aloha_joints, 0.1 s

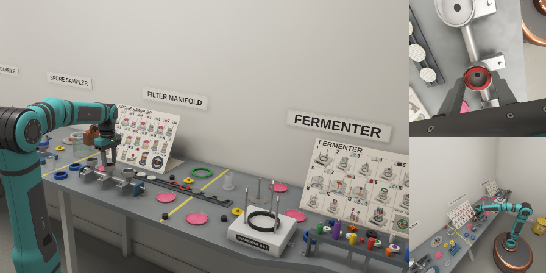R joints -39 -8 113 0 75 -69, 454 314 113, 0 0 -100, -95 -30 0, 46. Base. Camera -167 -1050 745, 62 72 -33, 76 -64 3
[-0.676, -0.145, 1.975, -0.003, 1.309, -1.202, 0.42, 0.000, 0.000, 0.000]

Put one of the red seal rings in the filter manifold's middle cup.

[-0.675, -0.144, 1.975, -0.003, 1.309, -1.203, 0.48, 0.000, 0.000, 0.000]
